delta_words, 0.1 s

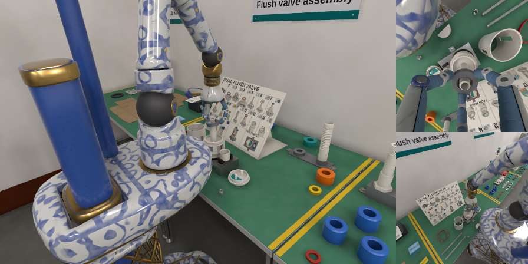R 25 395 868, -5 100 -1, 42 3 91, 46, tips 0 -25 146, 28 17 146, -30 17 146. Base. Camera 593, -4 45 89, 100 8 0

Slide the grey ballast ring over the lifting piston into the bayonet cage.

R down 12 close 14t500518492i472485487m528486487
